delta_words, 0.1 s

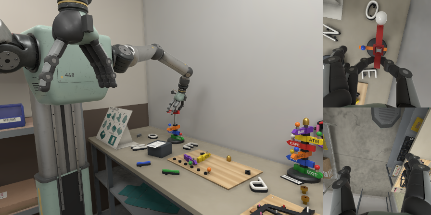R -181 -1 471, 0 100 0, 63 0 78, 126, tips 0 -75 145, 23 74 147, 0 74 147, -23 74 147. L 108 237 1578, -23 94 25, 75 0 67, 9, tips 0 15 144, 23 -76 146, 0 -12 146, -23 -77 145. Base. Camera 485, -1 13 99, 100 4 0

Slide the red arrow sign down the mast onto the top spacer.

R right 0 tipaway 0 L down 28 tipaway 0 close 9t500488495i500499500m500522489r500499500 B500500500
